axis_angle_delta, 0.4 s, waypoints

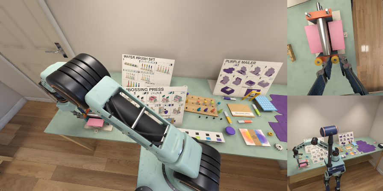R 267 569 134, 0 1 -100, -99 -11 0, 24. Base. Head 6 53. Camera -7 143 755, 60 6 -80, 11 -99 0

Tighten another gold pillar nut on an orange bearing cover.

position: 0.2 0.0 0.2; rotation: 0.00 -0.01 1.00 54.6; gripper: 3.9
base: 0.0 0.1 0.0
